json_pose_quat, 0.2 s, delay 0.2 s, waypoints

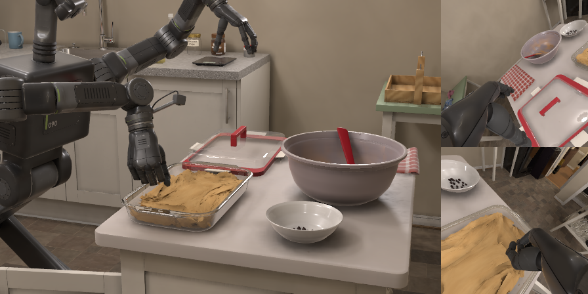R 546 -174 70, 5 32 -95, 50 -83 -26, 0, tips 35 64 102, 21 42 63, 6 40 64, -10 38 59, -22 37 54. L 458 401 319, 0 0 -100, -100 0 0, 96, tips 15 12 123, 21 -106 124, 4 -106 125, -13 -107 122, -28 -104 102. Base. Camera 1304 -1358 573, -43 86 -28, 89 45 0
{"right": {"position": [0.546, -0.174, 0.070], "rotation": [0.151, -0.954, -0.252, -0.064], "gripper": 0.000, "thumb": [0.035, 0.064, 0.102], "index": [0.021, 0.042, 0.063], "middle": [0.006, 0.040, 0.064], "ring": [-0.010, 0.038, 0.059], "little": [-0.022, 0.037, 0.054]}, "left": {"position": [0.458, 0.401, 0.319], "rotation": [0.001, 0.707, -0.707, 0.000], "gripper": 0.096, "thumb": [0.015, 0.012, 0.123], "index": [0.021, -0.106, 0.124], "middle": [0.004, -0.106, 0.125], "ring": [-0.013, -0.107, 0.122], "little": [-0.028, -0.104, 0.102]}, "base": [0.000, 0.000, 0.000]}

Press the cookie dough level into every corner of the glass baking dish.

{"right": {"position": [0.536, -0.167, 0.072], "rotation": [0.161, -0.903, -0.396, -0.040], "thumb": [0.034, 0.065, 0.102], "index": [0.020, 0.042, 0.063], "middle": [0.005, 0.041, 0.064], "ring": [-0.010, 0.037, 0.059]}, "left": {"position": [0.459, 0.401, 0.318]}}
